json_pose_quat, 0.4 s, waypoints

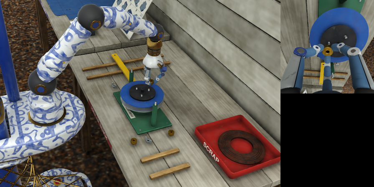R 552 8 171, 0 -1 -100, -93 38 -1, 22, tips 0 -18 146, 17 10 146, -17 10 146. Base. Camera -40 -1127 1063, 34 72 -61, 92 -39 6
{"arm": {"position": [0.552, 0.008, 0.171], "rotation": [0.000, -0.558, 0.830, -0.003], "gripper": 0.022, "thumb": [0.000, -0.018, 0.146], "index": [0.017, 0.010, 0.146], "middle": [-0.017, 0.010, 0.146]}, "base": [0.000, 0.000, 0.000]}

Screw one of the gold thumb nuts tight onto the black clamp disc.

{"arm": {"position": [0.547, 0.014, 0.157], "rotation": [-0.001, -0.597, 0.802, 0.000], "gripper": 0.007, "thumb": [0.000, -0.010, 0.142], "index": [0.006, 0.004, 0.141], "middle": [-0.005, 0.003, 0.140]}}
